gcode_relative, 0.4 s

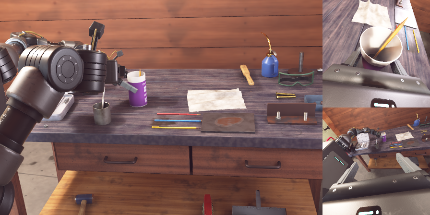R 482 -41 1271, -24 90 -35, 97 24 -5, 110. L 376 801 901, 82 0 -57, 1 -100 0, 76. Camera 796 -956 1609, -16 90 -41, 99 15 -6

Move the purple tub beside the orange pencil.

T1 G91 G1 X0.0 Y0.1 Z0.0
T2 G91 G1 X0.8 Y-2.3 Z4.8 A0.0 B0.0 C0.0 S69.8
